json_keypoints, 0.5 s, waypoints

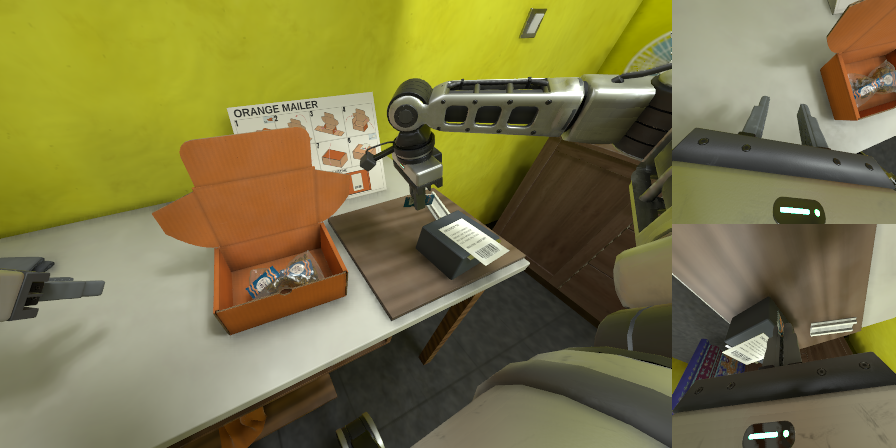R 407 -375 138, -7 -30 -95, 97 -22 0, 2. L 440 211 160, 50 -31 -81, -53 -85 0, 40. Base. Head -26 42. Camera 115 -36 444, 67 -32 -67, -43 -90 0
{"right": {"points": [415.0, -338.4, 252.1, 396.5, -372.3, 138.0, 417.9, -377.3, 138.1]}, "left": {"points": [380.1, 248.5, 256.9, 424.1, 185.9, 159.7, 455.8, 236.8, 159.8]}, "base": [0.0, 0.0, 0.000], "head": [-0.448, 0.733]}

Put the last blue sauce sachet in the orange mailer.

{"right": {"points": [414.5, -143.9, 246.0, 397.5, -178.6, 131.7, 422.2, -181.7, 131.7]}, "left": {"points": [380.2, 248.6, 256.9, 424.2, 186.0, 159.7, 455.9, 236.8, 159.8]}}
